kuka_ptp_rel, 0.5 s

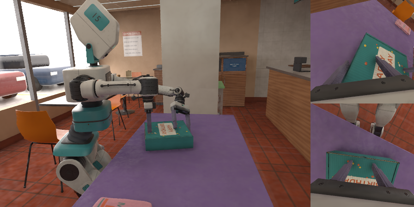R joints 91 13 -98 106 89 -82 -86, 361 5 83, 0 0 -100, 2 100 0, 77. L joints 72 23 -79 62 -68 65 -28, 563 8 64, -5 -66 -75, -81 -41 42, 105. Torso joints 295. Base. Camera 321 -1222 529, 6 97 -23, 100 -8 -4

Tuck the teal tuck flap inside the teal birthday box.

R: PTP_REL {A1 0.42, A2 0.03, A3 0.38, A4 0.25, A5 0.46, A6 -0.36, A7 0.16}
L: PTP_REL {A1 1.67, A2 0.99, A3 -1.22, A4 0.77, A5 1.64, A6 0.23, A7 0.17}
L: GRIP(104.9)
